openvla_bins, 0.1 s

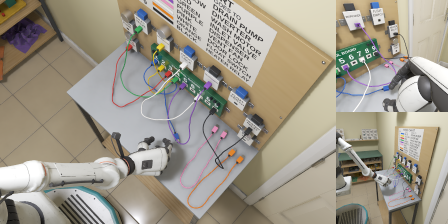R -37 111 1335, 11 -32 94, 99 14 -7, 15, tips 21 41 177, 23 92 178, 7 62 106, -14 57 93, -30 56 84. Base. Camera 1368, -1 -38 -92

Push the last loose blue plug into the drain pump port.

133 134 133 126 123 118 27 128 128 128 128 128 128 128 128 128 128 128 128 128 128 128 128 128 128
